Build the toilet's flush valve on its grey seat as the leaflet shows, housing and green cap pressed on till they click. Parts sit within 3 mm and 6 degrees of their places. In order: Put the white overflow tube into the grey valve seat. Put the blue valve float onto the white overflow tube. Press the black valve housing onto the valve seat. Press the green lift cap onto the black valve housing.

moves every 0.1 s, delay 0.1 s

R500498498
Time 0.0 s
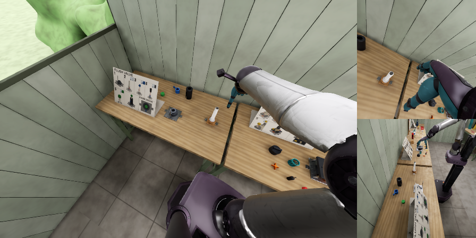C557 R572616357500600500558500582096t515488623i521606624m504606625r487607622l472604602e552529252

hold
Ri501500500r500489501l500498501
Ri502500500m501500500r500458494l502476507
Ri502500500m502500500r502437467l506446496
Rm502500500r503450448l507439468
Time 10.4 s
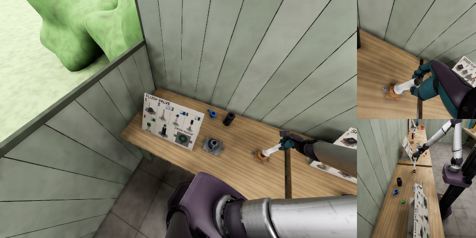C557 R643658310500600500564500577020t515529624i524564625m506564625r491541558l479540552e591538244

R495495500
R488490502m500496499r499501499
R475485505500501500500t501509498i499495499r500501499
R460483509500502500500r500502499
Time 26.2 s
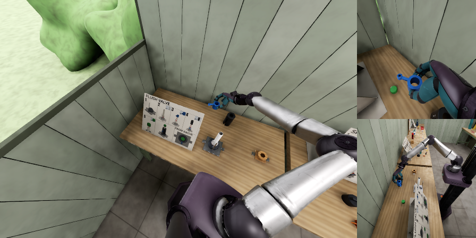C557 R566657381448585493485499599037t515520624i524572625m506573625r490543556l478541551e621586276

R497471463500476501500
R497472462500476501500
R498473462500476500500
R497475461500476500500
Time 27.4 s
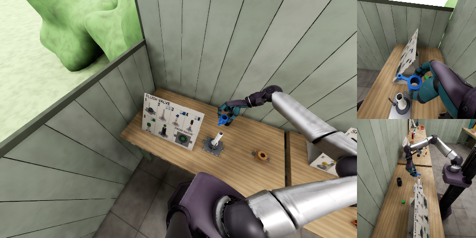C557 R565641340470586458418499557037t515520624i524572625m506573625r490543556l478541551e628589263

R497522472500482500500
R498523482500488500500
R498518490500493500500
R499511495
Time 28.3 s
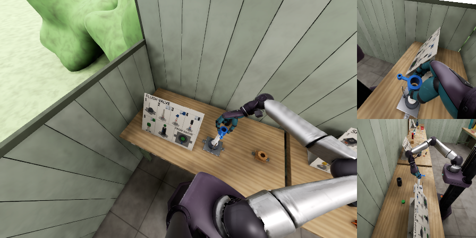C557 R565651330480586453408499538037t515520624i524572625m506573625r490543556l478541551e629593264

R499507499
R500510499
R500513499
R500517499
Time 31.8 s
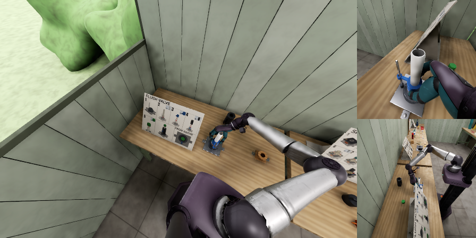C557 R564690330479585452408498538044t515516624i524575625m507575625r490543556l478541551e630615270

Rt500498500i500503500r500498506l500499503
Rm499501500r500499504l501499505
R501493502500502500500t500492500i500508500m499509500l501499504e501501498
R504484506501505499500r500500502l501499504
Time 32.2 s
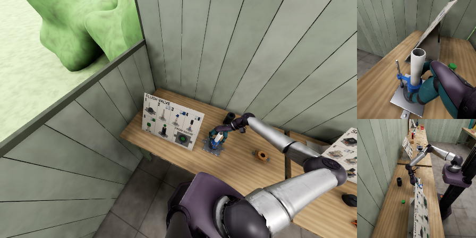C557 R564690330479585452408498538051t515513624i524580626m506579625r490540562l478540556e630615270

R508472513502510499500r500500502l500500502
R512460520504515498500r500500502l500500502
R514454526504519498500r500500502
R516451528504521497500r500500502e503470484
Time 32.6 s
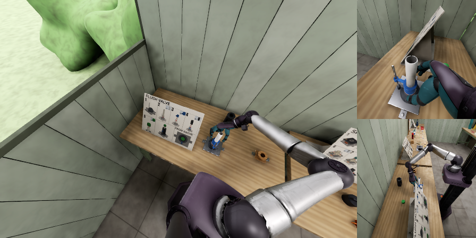C557 R567681335475587457413499549067t515506624i524587626m506588625r490540564l478539559e631608266

R517453529504522496500
R519455529505523496500
R521458531505523496500
R523461533504523495500
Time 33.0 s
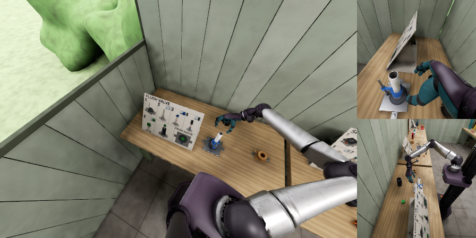C557 R572666346469590469428499569067t515506624i524587626m506588625r490540566l478539560e631598261

R526467535503523495500
R530475537503523495500e493478502
R533487537503523495500e494486505
R536500536503523494500
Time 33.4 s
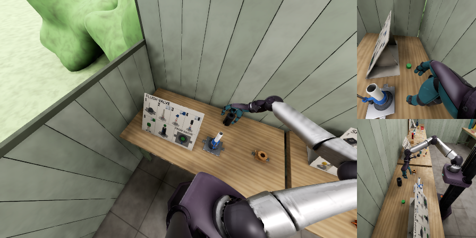C557 R580656357468592479446500584067t515506624i524587626m506588625r490540566l478539560e629590261

R536511535503523494500
R535520533502523494500
R531527529502522494500
R525534523501521494500
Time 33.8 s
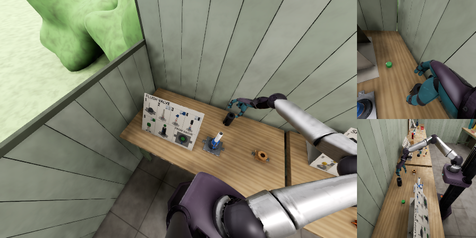C557 R592659370469595490470500596067t515506624i524587626m506588625r490540566l478539560e627587264

R517535516501517495500
R509532509501512496500
R504523504
R501513501
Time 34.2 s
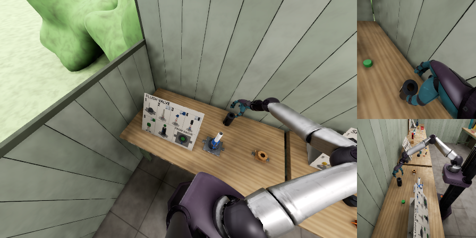C557 R599671377473596498492500600067t515506624i524587626m506588625r490540566l478539560e624587270

hold
hold
hold
hold
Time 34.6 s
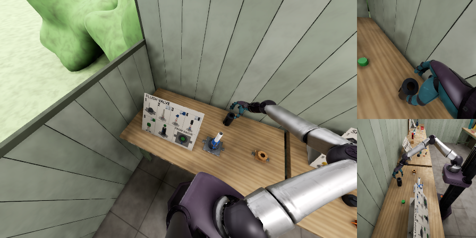C557 R599674378474597498493500600067t515506624i524587626m506588625r490540566l478539560e624587271

R499506498
R498514498
R498522498
R498524498
R498522499e503517504
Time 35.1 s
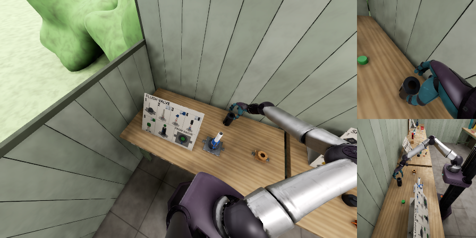C557 R599678378474597498493500600067t515506624i524587626m506588625r490540566l478539560e625589272

R498518498
R499511499
hold
hold
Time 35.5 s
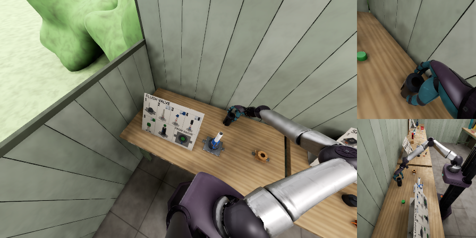C557 R599685377474597498493500600067t515506624i524587626m506588625r490540566l478539560e625594273

Rt500505500i500495500m500495500
hold
Rt500505500m500495500
Rt500505500i500495500m500495500
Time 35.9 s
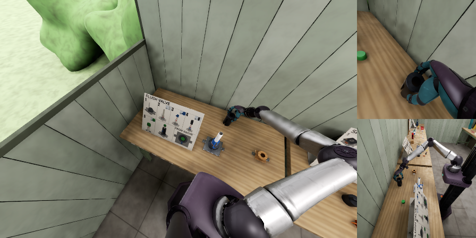C557 R599685377474597498493500600060t515509624i524584626m506584625r490540566l478539560e625594273

Ri500495500m500495500
Rt500499500i500495500m500495500
Rt500508500i499497500m500498500l500500499
Rt501524497i499491499m500492498r500501498l501500497
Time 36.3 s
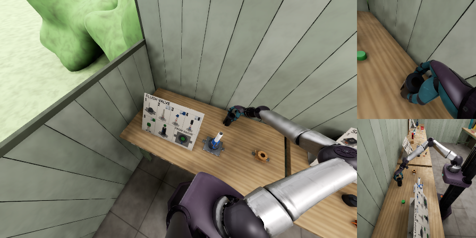C557 R599685377474597498493500600054t515510624i524579626m506579625r490540566l478539560e625594273

Rt503538491i498485497m500486496r500500497
Rt503539489i498482496m500483495r500500497l501501497
R499497499t504539488i498479495m500480494r500500497l501500497
R499490499i498478496r500500497l500500498
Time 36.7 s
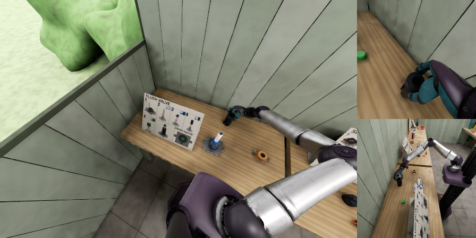C557 R599685377474597498493500600050t515515624i524580625m506580625r490540563l479540556e625594273

R499482499r500500497l500500498
R500477499r500500497l500500498
R500478499
R500485499r500501498l500501498
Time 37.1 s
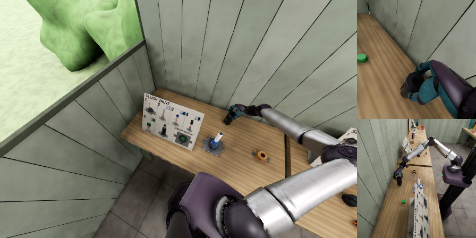C557 R599680377474597498493500600050t515515624i524580625m506580625r490540559l479540553e625591272

R500491499
hold
Rr499501499l500501499
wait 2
R495489493r500501499
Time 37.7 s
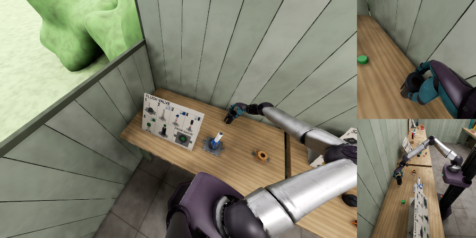C557 R599678377474597498493500600050t515515624i524580625m506580625r490542557l478541551e625589272

R491478487
R483464477500498500500
R477454469500496500500
R473449463500490500500
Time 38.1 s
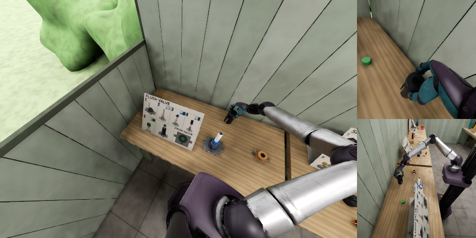C557 R596672374474597498493500600050t515515624i524580625m506580625r490542556l478542551e624584268

R471446460500485500500e502477463
R471445460500481500500e504485463
R471443461500479500500e503488465
R471444460499479500500e501489468
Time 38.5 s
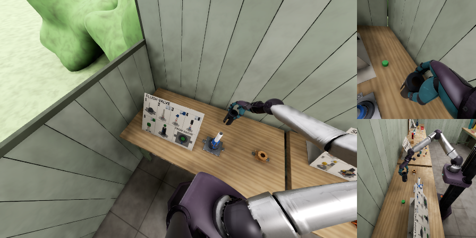C557 R586653360476597494476500597050t515515624i524580625m506580625r490542556l478542551e624573254

R470445459499479500500
R467450456500479500500
R465456454500479500500
R463470451500483500500
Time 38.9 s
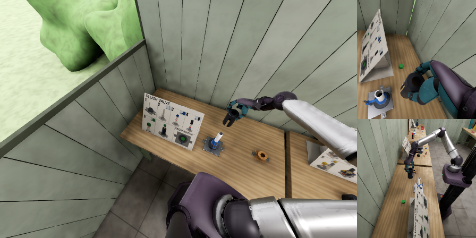C557 R578637348478597489456500590050t515515624i524580625m506580625r490542556l478542551e623569246

R465485453500488500500e498494473
R472501462499493500500
R482510475
R491510488
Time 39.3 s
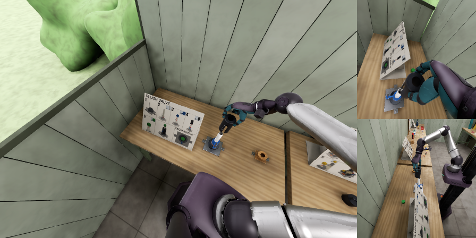C557 R566632332481597486442500582050t515515624i524580625m506580625r490542556l478542551e623566236

R496506495
hold
hold
hold
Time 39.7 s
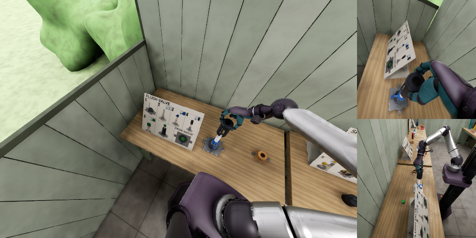C557 R564634330481597485442501581050t515515624i524580625m506580625r490542556l478542551e623566236

hold
R500501499
R500506499
R500516499
R500525499
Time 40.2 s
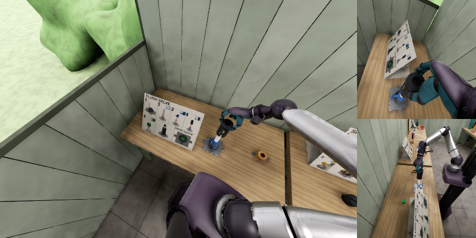C557 R564635330481597485442501581050t515515624i524580625m506580625r490542556l478542551e623567236

R500536499
R500544499501500500500
R499547499
R499546499
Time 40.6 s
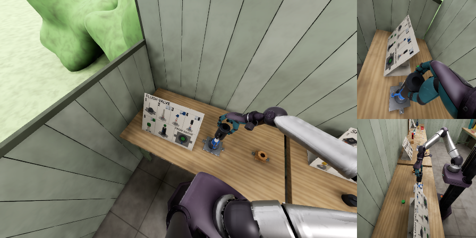C557 R564648330480597485442500581050t515515624i524580625m506580625r490542556l478542551e625570239

R499537499t505539489r500501499
R499529499
R500522499e506513507
R500520499
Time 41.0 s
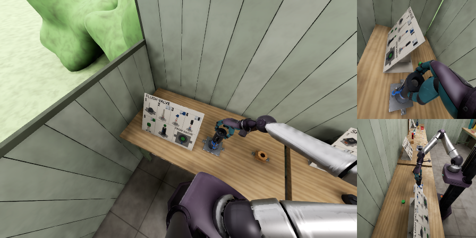C557 R564661330480597486441500581050t516514624i524580625m506580625r490543556l478542551e627575243

R500521499
R499522499
R499522500
R499520499
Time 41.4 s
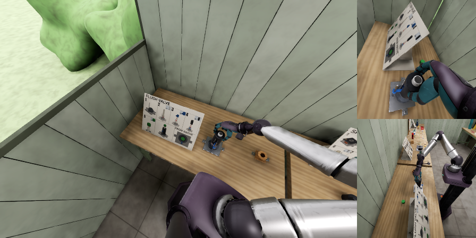C557 R564670330480597486441500581050t516514624i524580625m506579625r490543556l478542551e629580247

R500518499
R500515499
R500513499
R500511499
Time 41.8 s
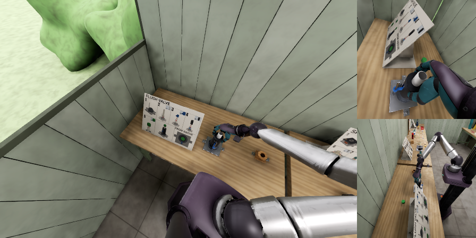C557 R564676330480597486442500581050t516514624i524580625m506579625r490543556l478542551e630583249

R499509499
R499508499
R499507499
R499509499
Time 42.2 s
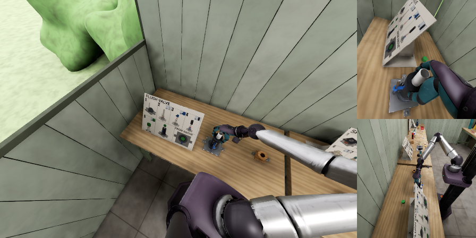C557 R564678330480597486442500581050t517514624i524579625m506579625r490543556l478542551e630584250

R499511499t502539488
R500512498
R499511498
hold
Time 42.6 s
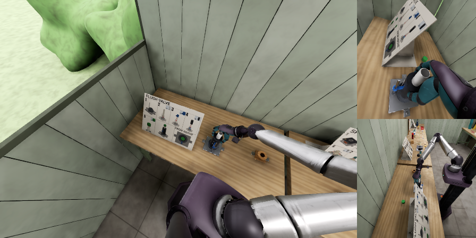C557 R564679331480597487442499581050t517514624i525579625m507578624r490543556l478542551e631585251

hold
R499507498
R499503498
R499499498
R499497498
R499497498
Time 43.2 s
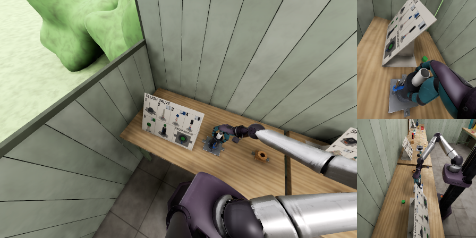C557 R564678331480597486442500581050t517514624i525579625m506579624r490543556l478542551e630584251

R499497498
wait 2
R500496498
hold
R500495499
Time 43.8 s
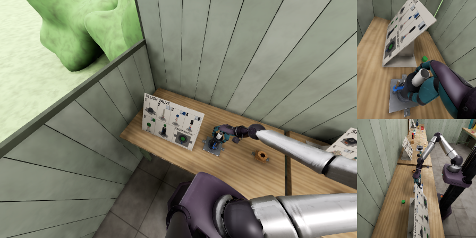C557 R564678330480597486442500581050t516514624i524579625m506579625r490543556l478542551e630584250

hold
hold
R500498499
hold
hold
hold
R500498499
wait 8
Rt502523496i499488498m500489497
Rt500502500i500499500m500499500
Rt500498500i500502500m500502500
Rt500496500i500504500m500504500
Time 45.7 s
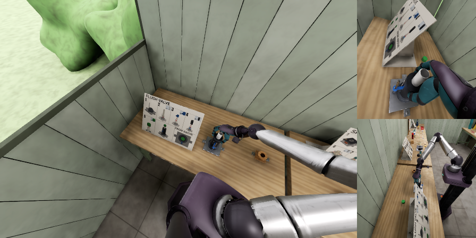C557 R564678330480597486442500581053t516512624i524580625m506580625r490543556l478542551e630584250

R500499499t500490499i500509500m500509500r500499502l500499501
Rt499492500i499508500m500509500r500498504l500499503
Rt499497500i499503500m500503500r500497505
Ri500499500r500499506l501498506
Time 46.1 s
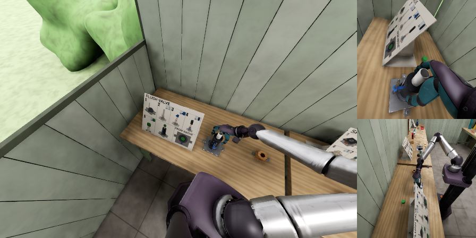C557 R564678330480597486442500581071t515504624i524589626m506589625r490541559l478541553e630584250

R501494501t500503500i500498500m500497500l500500503
R505485504500498500500r500500504l500500503
R511474511501495499500t500506500i500490500m500490500r500500503l501500503
R517467521502489498500t500506500i500490500m500495500
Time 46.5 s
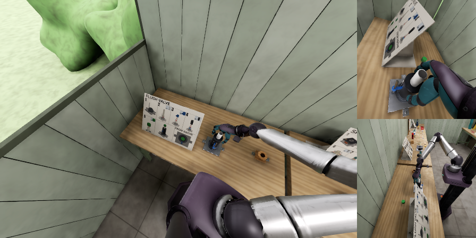C557 R565676331481597486441500581065t515507624i524587626m506586625r490540564l478540557e630584250

R518467533503483497500t500506500i500496500m500495500r500500501
R515473545503480497500t500505500i500497500m500496500
R508484554503478497500t500505500
R499497558504478497500t500505500i500496500
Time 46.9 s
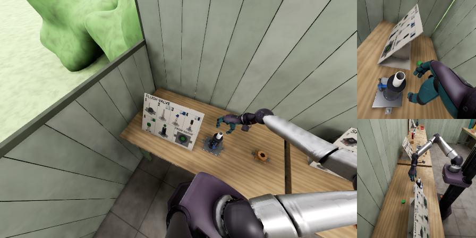C557 R571665345487598486425500566048t515514624i524578626m506578625r490540566l479539560e630589258

R489506557504478497500t500502500i500499500
R479513554505478497500e478533565
R470516549505478497500i500501500e472531564
R462517544506478497500e468530560
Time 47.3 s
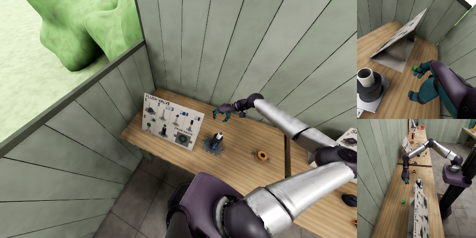C557 R566669364493599488410499544045t515517624i524577626m506577625r490540566l479539560e623600279

R456518538506478497500
R452519532506478498500
R450523527505478498500
R452528524506478499500
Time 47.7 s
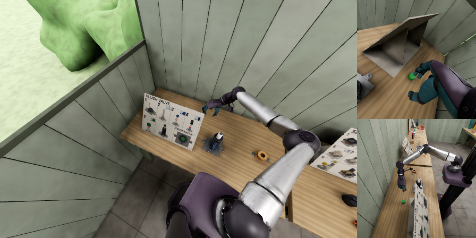C557 R551676376498600493402500520046t515517624i524577626m506577625r490540566l479539560e611608297

R456533521506479499500
R465538517506480500500
R474538512504483500500
R485533506503489500500e476528515
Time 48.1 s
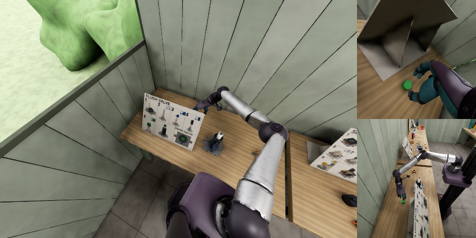C557 R539687382500600498400500498046t515517624i524577626m506577625r490540566l479539560e600614306

R493523502502494500500
R498512500
hold
hold
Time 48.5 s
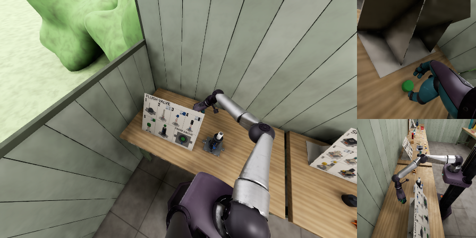C557 R536695384500600500400500490046t515517624i524577626m506577625r490540566l479539560e594622309

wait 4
R500497499
hold
hold
R501497498
hold
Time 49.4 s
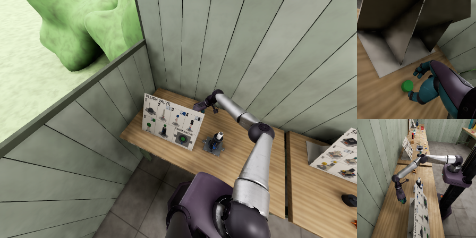C557 R536695384500600500400500491046t515517624i524577626m506577625r490540566l479539560e594622310

hold
hold
R500505499
R500512499
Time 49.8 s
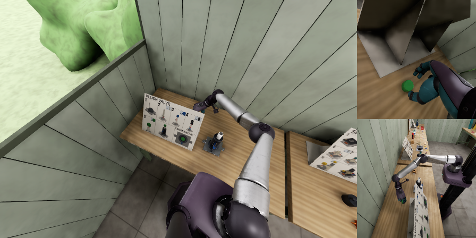C557 R537695384500600500400500491046t515517624i524577626m506577625r490540566l479539560e594622309

R500520499
R501522499
R501520499
R501517498
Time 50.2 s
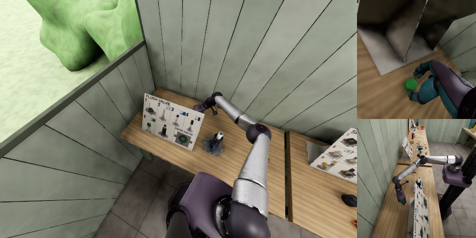C557 R537702384500600500400500491046t515517624i524577626m506577625r490540566l479539560e592626310

R500510499
hold
hold
Rt500505500i500494500m500495500
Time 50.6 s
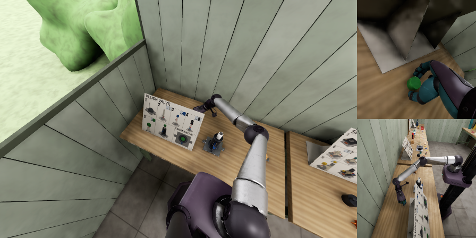C557 R537705384500600500400500491046t515517624i524577626m506577625r490540566l479539560e591628310

hold
Ri500494500m500495500
Rt500504500i500494500m500495500
Ri500494500m500495500
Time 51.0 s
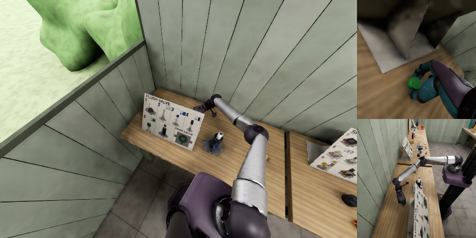C557 R537706384500600500400500491035t515521624i524571626m506571625r490540566l479539560e591628310

Rt500499500i500499499m500495500
Rt500505499i499497499m500499499
Rt501516497i499493498m500495498r500500497l500500498
Rt502524494i499489498m500492497
